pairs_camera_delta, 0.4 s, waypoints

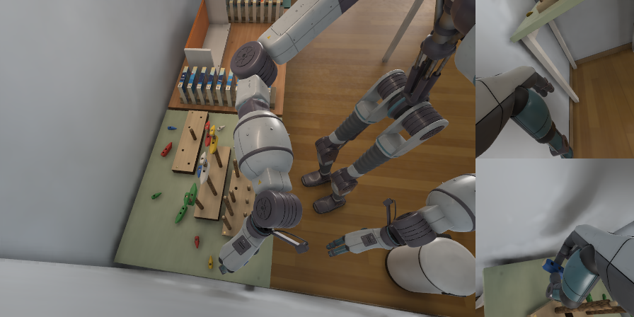R -1 281 686, -5 40 91, -79 55 -28, 7, tips 24 37 133, 27 74 135, 9 55 79. L 422 324 896, 7 46 89, 96 -28 6, 119, tips 21 14 152, 30 -130 154, 6 -130 154. Base. Camera 1627, -8 -46 -89

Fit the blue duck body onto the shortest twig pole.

R: position x=-81 y=-115 z=-41 rotation rx=-1.7 ry=-12.5 rz=-24.2 grip=-7 thumb thumb_x=+1 thumb_y=+8 thumb_z=-3 index index_x=+1 index_y=-8 index_z=-3 middle middle_x=+0 middle_y=-1 middle_z=+1 | L: position x=+0 y=-1 z=+0 rotation rx=-0.1 ry=+0.0 rz=+0.0 thumb thumb_x=+0 thumb_y=+0 thumb_z=+0 index index_x=+0 index_y=+0 index_z=+0 middle middle_x=+0 middle_y=+0 middle_z=+0 | base forward=+0 left=+0 turn_left=+0.0
